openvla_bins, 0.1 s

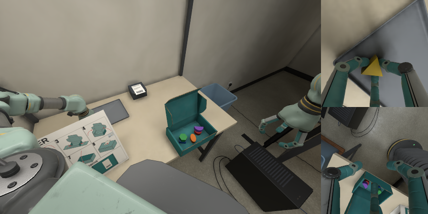R 443 106 473, 0 69 73, -82 41 -39, 60, tips 0 -38 147, 33 19 147, -33 19 147. L -441 110 802, -10 54 84, -46 -77 44, 25, tips 0 17 146, 18 -11 146, -20 -11 145. Base. Camera 680, 0 -69 -73

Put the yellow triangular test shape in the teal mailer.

128 128 128 128 128 128 108 128 128 128 128 128 128 128 128 128 128 128 128 128 128 128 17 128 128 128 128 128 128 128 128 128 128 128 128
